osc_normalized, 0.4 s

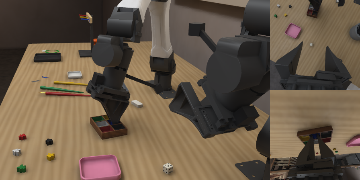R 304 -38 22, 32 4 -95, -13 99 -1, 15. L 217 200 156, 24 -58 -78, -96 -24 -12, 75. Camera 482 686 378, -29 -90 -34, -95 30 2

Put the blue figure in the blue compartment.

[0.002, 0.002, -0.026, 0.003, -0.002, 0.000, 0.87, 0.000, 0.000, 0.000, 0.000, 0.000, 0.000, -1.00]
